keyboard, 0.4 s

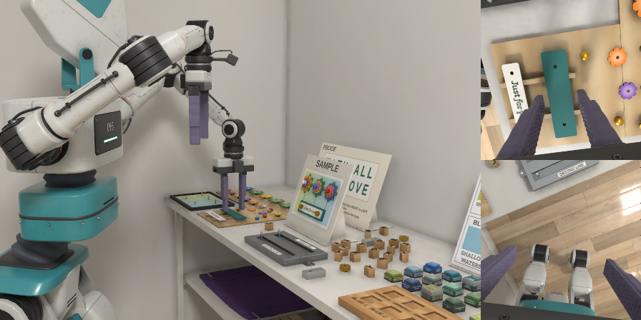R -104 144 1335, 0 100 0, -8 0 -100, 128. L -22 416 1693, 0 100 0, 90 0 43, 48. Base. Camera 448, 0 15 99, 100 0 0

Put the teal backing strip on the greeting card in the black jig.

L> a1 f13 s1
